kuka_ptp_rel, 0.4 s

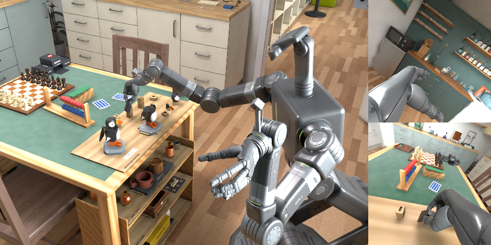R joints 66 30 -2 65 14 -81 41, 695 -477 414, 25 22 -94, 66 -75 0, 6, tips 15 32 124, 16 62 125, 6 45 64, -10 42 57, -22 41 52. L joints 65 31 9 131 -11 -108 84, 482 456 728, 97 11 -22, 8 -99 -13, 96, tips 15 12 123, 21 -106 124, 4 -106 125, -13 -107 122, -28 -104 102. Torso joints 173. Base. Camera 627 1133 1295, -11 -84 -53, -99 12 1

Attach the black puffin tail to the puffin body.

R: PTP_REL {A1 -1.01, A2 -3.29, A3 -2.05, A4 6.04, A5 -11.98, A6 -8.41, A7 16.32}
R: GRIP(0.0)
R: SET_thumb({thumb_x -0.9, thumb_y -2.3, thumb_z 0.6})
R: SET_index({index_x 0.0, index_y 1.9, index_z 0.4})
R: SET_little({little_x -0.3, little_y 1.0, little_z -1.0})
